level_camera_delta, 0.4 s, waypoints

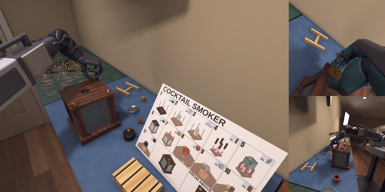R -258 377 731, -1 100 0, 79 1 61, 20, tips 15 29 121, 24 64 123, 6 63 122, -8 29 71, -16 30 61. Base. Camera 1457, -1 56 83, 100 2 0

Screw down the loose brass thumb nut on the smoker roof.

R500498500500603499485t503515495i498489497m500494497r500499495l501500497 B500500500
